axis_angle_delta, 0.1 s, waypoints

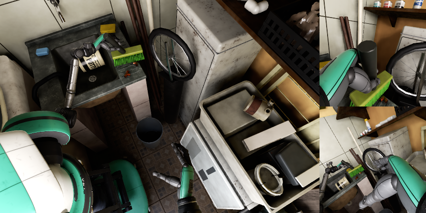R 406 -37 1167, -37 85 -38, 82 49 29, 96, tips 15 -12 123, 21 106 124, 4 106 125, -13 107 122, -28 104 102. L 419 646 1060, 79 -21 -57, -47 -81 -35, 16, tips 15 -27 124, 21 -53 125, 4 -61 124, -12 -57 121, -28 -56 109. Camera 356 -141 1820, 15 41 -90, 92 -38 -2

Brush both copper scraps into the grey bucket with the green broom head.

right position: 0.0 -0.1 0.0; rotation: 0.32 -0.93 -0.17 0.5
left position: -0.8 -7.6 -0.1; rotation: 0.41 -0.59 -0.70 2.1; gripper: 0.1; thumb: 0.1 -4.3 -2.1; index: -0.2 2.0 -0.9; middle: 0.1 1.2 -0.6; ring: 0.1 0.7 -0.3; little: 0.0 0.0 0.0
